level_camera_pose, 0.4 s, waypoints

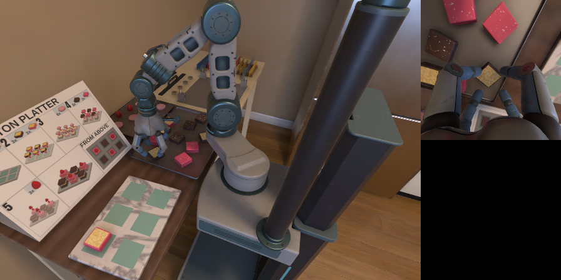R -186 591 624, 0 100 -1, -72 -1 -69, 60, tips 0 -39 157, 39 0 157, 0 39 157, -39 0 157. Base. Camera 645, 3 66 75, 100 -5 0
R454648406500600499428499431060t500500500i500500500m500500500r500500500 B500500500

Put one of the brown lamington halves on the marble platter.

R454648408501600499428500431060t500499500
